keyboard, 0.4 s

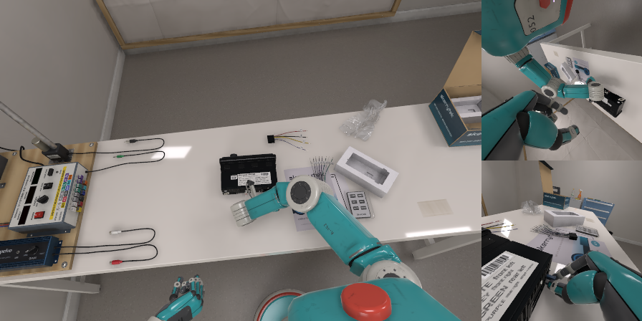R 50 787 317, 9 74 66, 99 -4 -10, 0, tips 10 24 82, 11 35 83, 4 29 45, -6 27 40, -14 27 36. L -134 521 44, -17 54 83, -98 -13 -12, 10, tips 9 -17 82, 10 -45 83, 4 -29 49, -6 -27 44, -14 -25 40. Camera 808, -6 87 49, 100 7 0

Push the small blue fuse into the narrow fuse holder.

R> f2 s2 i2
